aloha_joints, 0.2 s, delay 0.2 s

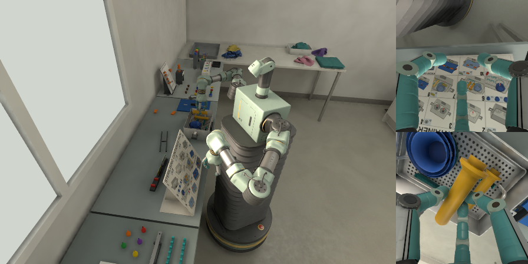R joints 103 126 -109 127 -123 98 -84, 158 -511 145, 9 15 -98, -55 -82 -17, 19, tips 0 -30 148, 9 7 148, -9 7 147. L joints 78 43 -69 130 -124 121 128, 353 148 240, -10 -14 -98, 11 98 -15, 54, tips 0 35 146, 30 -17 147, -30 -18 147. Torso joints 444. Base. Camera 758 874 1143, -30 -72 -63, -93 38 2
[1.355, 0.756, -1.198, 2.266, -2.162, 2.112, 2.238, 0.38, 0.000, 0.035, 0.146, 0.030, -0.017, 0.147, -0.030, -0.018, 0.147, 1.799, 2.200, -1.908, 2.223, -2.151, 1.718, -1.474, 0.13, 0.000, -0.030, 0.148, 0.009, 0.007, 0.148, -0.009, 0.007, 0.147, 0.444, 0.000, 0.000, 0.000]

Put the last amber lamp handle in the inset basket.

[1.355, 0.756, -1.198, 2.267, -2.162, 2.112, 2.240, 0.38, 0.000, 0.035, 0.146, 0.030, -0.017, 0.147, -0.031, -0.018, 0.147, 1.818, 2.212, -1.983, 2.220, -2.183, 1.654, -1.449, 0.03, 0.000, -0.018, 0.144, 0.006, -0.001, 0.145, -0.005, -0.001, 0.144, 0.444, 0.000, 0.000, 0.000]
